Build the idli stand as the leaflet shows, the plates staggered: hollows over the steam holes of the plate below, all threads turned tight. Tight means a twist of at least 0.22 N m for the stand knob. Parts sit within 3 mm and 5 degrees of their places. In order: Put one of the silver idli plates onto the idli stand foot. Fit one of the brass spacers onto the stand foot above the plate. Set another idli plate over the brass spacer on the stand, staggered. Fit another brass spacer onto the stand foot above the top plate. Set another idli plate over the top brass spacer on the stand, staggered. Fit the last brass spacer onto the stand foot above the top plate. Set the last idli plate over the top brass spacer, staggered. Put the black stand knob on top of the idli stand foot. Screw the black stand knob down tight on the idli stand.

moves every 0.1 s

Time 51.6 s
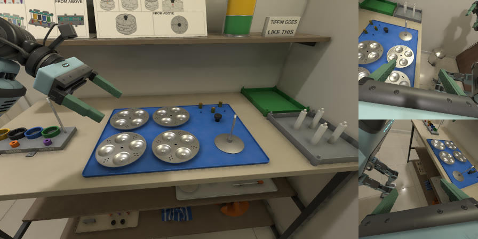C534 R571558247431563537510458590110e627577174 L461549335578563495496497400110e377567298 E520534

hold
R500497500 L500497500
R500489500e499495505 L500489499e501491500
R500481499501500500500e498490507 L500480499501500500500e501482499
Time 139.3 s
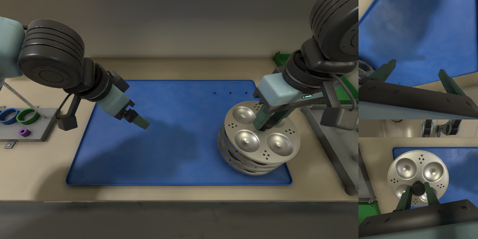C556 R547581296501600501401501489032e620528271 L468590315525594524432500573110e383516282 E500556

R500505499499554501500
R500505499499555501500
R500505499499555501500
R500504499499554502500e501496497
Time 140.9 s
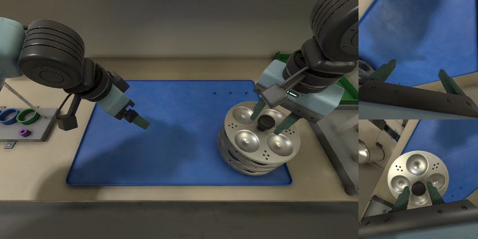C556 R547581296500600500421500561045e620526270 L468590315525594523432500573110e383516281 E500556

R500500500500446500500
R500501501500446500500e499505502
R500501501500447500500
R500500500500447500500
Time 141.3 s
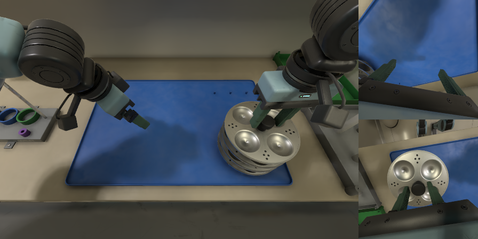C556 R547581296500600500401500484045e621528271 L468590315525594523432500573110e383516281 E500556

R500500499500446500500e500504501
R500500500501446500500
R500500500501446500500
R500500500500446499500e500504502
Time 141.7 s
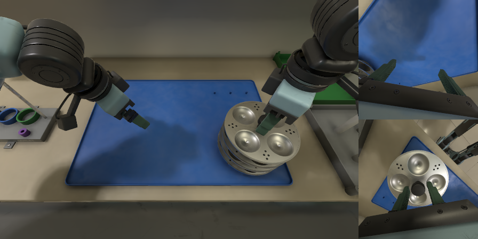C556 R547581296500600500445500417045e621531271 L468590315525594524432500573110e383516281 E500556

R500500500500447499500
R500500500500446500500
R500501500500446500500e501503500
R500500500501447500500
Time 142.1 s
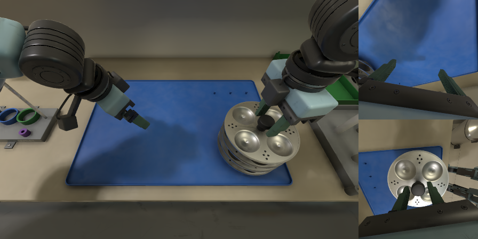C556 R547581296500600500523500403045e620532272 L468590315525594523432500573110e383516281 E500556

R500500500501447500500
R500500500500446500500
R500500500500446500500e499502501
R500500500500447500500
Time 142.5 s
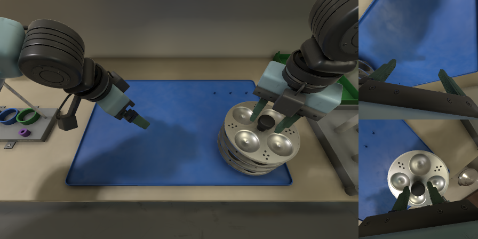C556 R547581296500600500587500450045e620534272 L468590315525594523432500573110e383516281 E500556

R500500500500446500500
R500501500500446500500
R500500500501446500500e501504500
R500500500501446500500
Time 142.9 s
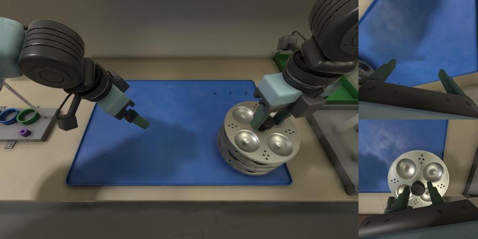C556 R547581296500600500595500530045e620537273 L468590315525594524432500573110e383516282 E500556

R500500500500446500500e501502500
R500501500500447500500
R500500500500450500500
R500500500500469500500
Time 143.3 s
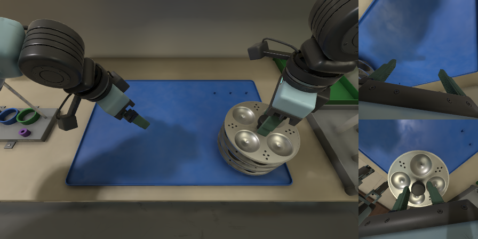C556 R547581296500600500549500587045e620539273 L468590315525594523432500573110e383516281 E500556

R500500500500490500500
hold
R500500500500500500475
hold
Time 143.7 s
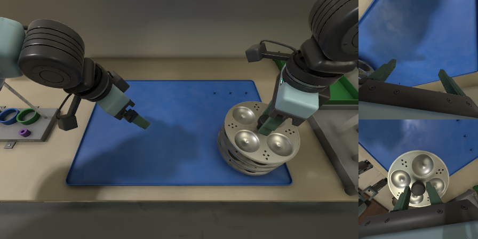C556 R547581296500600500546500589034e620539273 L468590315525594523432500573110e383516282 E500556

hold
hold
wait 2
R500501500500523500500e500495499
R500502500500546500500
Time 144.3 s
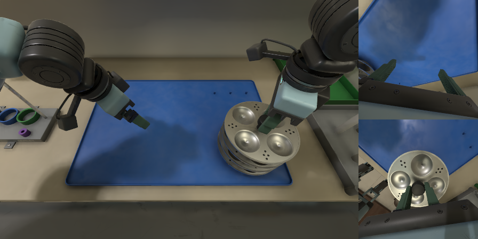C556 R547581296500600500558500582032e620538273 L468590315525594523432500573110e383516282 E500556

R500502500500553500500
R500503500500553500500
R500504500500554500500e500495499
R500505500500555500500e502495498
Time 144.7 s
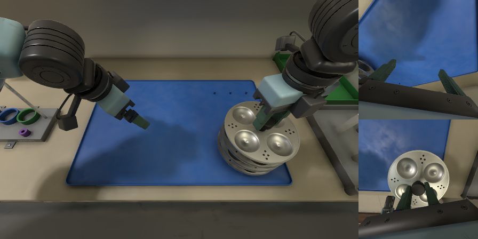C556 R547581296500600500599500514032e620536273 L468590315525594523432500573110e383516282 E500556

R501505500500554500500e500498499
R501505501499554500500e501498499
R501505500499554500500e501498499
R501505500500554500500e501498499
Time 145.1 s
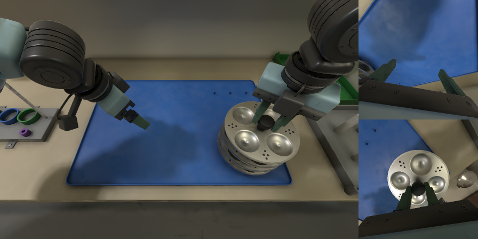C556 R547581296500600500578500437032e621535273 L468590315525594523432500573110e384516282 E500556

R501505500500554500500e501498499
R501505500499554500500e501498499
R501505500499554500500e502498499
R501505500500555500500e502498498
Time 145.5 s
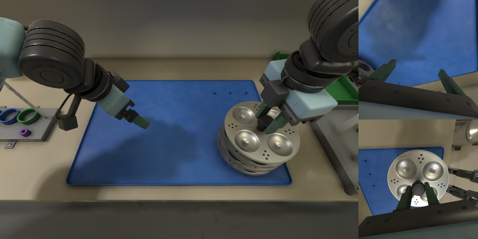C556 R547581296500600500508500400032e620533272 L468590315525594524432500573110e384516282 E500556

R501505500500554500500e501499499
R501505499499553500500e502497498
R501505499499554500500e501495498
R501505499499554500500
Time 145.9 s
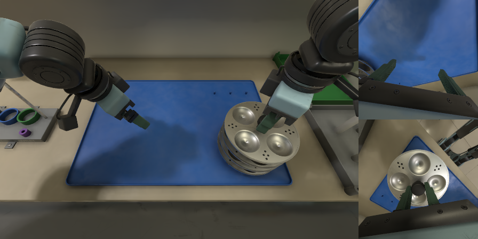C556 R547581296500600500432500426032e620530272 L468590315525594523432500573110e384516282 E500556

R501505499499554501500
R501505499499554501500
R501505499499554501500e500496498
R500505499499554501500e501496498
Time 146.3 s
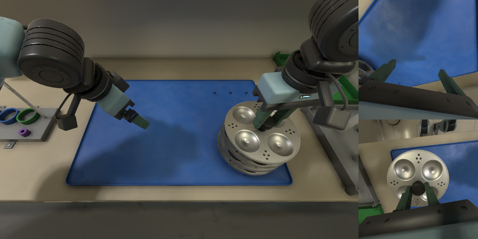C556 R548581296500600501400500499032e620528271 L468590315525594524432500573110e383516282 E500556

R500505499499554501500e502498498
R500505499499553501500e502498498
R500504499499554501500e501497498
R500503499500554501500e500496498
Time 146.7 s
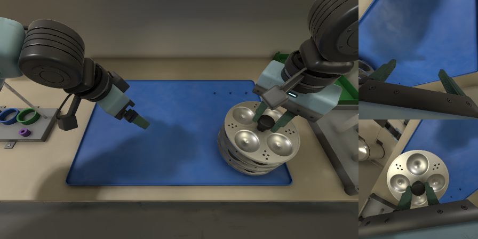C556 R548581296501600500432500573032e620526271 L468590315525594524432500573110e383516282 E500556

R500502499500553501500
R499502499500550501513
R499501499500531501500
R500500500500511500500
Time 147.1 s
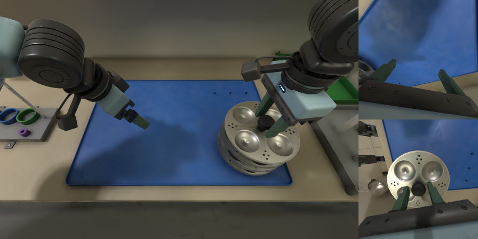C556 R547581296500600500492500600045e620525270 L468590315525594523432500573110e383516281 E500556

hold
R500500500500496500500
R500500500500477500500e501498499
R500499500501457500500
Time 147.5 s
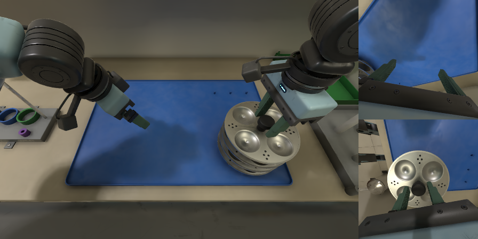C556 R547581296500600500479500598045e620525270 L468590315525594524432500573110e383516281 E500556

R500499500501448500500
R500500500500446500500
R500500501500446500500e501505501
R500500500500447500500
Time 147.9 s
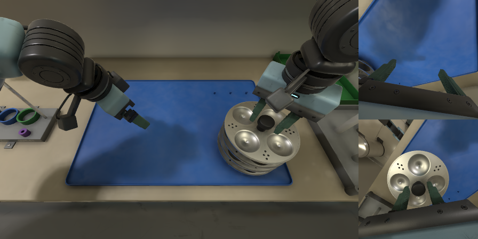C556 R547581296500600500415500552045e621527270 L468590315525594523432500573110e383516281 E500556

R500500500500446500500
R500501500500446499500e501503501
R500500500500447499500
R500499500500446500500
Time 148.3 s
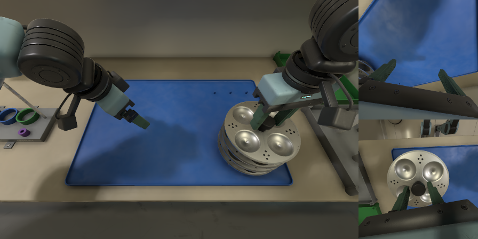C556 R547581296500600500404500473045e620529271 L468589315525594523432500573110e383516281 E500556

R500500500500446500500
R500501500500447500500e500503501
R500500500500447500500
R500500500501446500500
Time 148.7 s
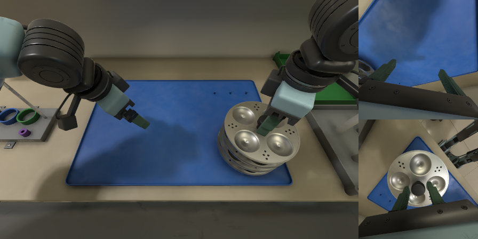C556 R547581296500600500453500412045e620532272 L468590315525594524432500573110e383516281 E500556

R501501500501446500500e500504500
R500500500500446500500
R500500500500446500500
R500500500500446500500
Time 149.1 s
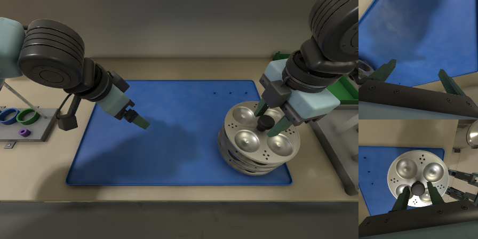C556 R547581296500600500533500406045e621534272 L468590315525594523432500573110e383516281 E500556

R500500500500446500500e500504501
R500500500501446500500
R500500500501446500500e500501500
R500500500500446500500
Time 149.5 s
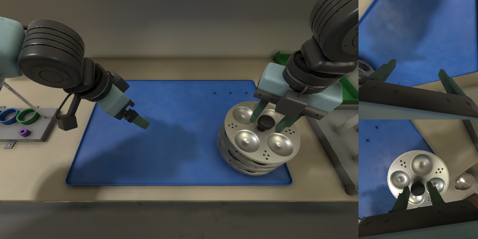C556 R547581296500600500591500459045e621536272 L468590315525594524432500573110e383516281 E500556

R500500500500446500500
R500501500500446500500
R500500500501447500500e499504501
R500500500501446500500
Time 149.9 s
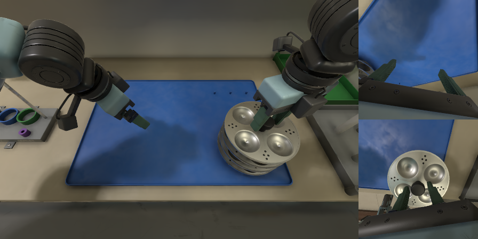C556 R547581296500600500592500539045e620538273 L468590315525594523432500573110e383516281 E500556

R500500500500446500500e501502500
R500500500500450500500
R500500500500469500500
hold
